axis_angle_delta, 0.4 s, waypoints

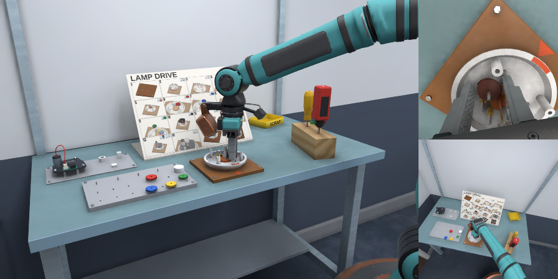R 596 -95 41, 0 0 -100, -11 99 0, 35. Base. Camera 369 840 410, 29 -90 -32, -95 -30 -3

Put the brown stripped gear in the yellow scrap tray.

position: 0.0 0.0 0.0; rotation: 0.16 -0.99 0.00 0.4; gripper: 0.0
